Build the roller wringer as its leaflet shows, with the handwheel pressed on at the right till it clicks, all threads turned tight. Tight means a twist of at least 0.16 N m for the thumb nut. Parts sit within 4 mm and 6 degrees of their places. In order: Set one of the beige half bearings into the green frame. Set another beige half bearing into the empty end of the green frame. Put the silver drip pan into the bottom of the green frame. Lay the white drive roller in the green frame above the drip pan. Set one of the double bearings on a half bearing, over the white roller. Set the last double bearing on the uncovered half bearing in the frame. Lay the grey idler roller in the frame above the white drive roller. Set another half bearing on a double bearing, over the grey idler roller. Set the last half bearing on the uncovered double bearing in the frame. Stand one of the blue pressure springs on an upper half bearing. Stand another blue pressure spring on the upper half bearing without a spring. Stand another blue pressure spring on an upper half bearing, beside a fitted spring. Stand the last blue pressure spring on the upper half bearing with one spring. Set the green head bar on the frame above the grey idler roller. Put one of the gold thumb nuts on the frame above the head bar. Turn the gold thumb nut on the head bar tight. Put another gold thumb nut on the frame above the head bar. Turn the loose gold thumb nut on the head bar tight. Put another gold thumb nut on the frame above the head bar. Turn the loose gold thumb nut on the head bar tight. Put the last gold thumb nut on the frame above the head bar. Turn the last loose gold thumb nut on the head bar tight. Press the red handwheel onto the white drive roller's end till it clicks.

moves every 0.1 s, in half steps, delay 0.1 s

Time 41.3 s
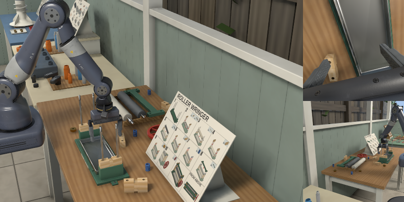C525 R455715620500600500408500461110e412585620

R557496602
R557496602
R553494604502498499500
R550494607
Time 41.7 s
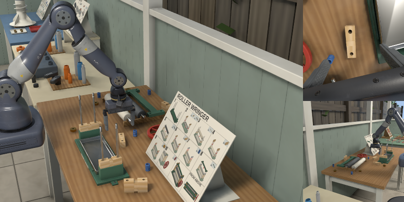C525 R467714643500600500408499461110e417591633

R539494611
R527492614502498499500
R510490614
R494490616
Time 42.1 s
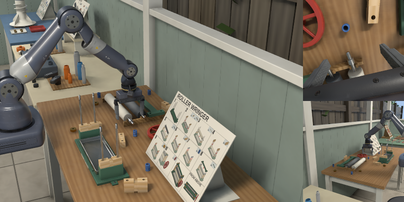C525 R475712668500600500409500459110e419597645

R477490612
R462490607500498500500
R448488604
R439488597502498499500
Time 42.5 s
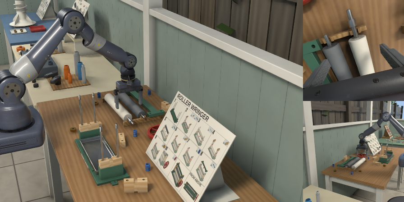C525 R469710693500600499409499459110e414600658

R439490586
R447492572
R461494549
R475494529500498500500
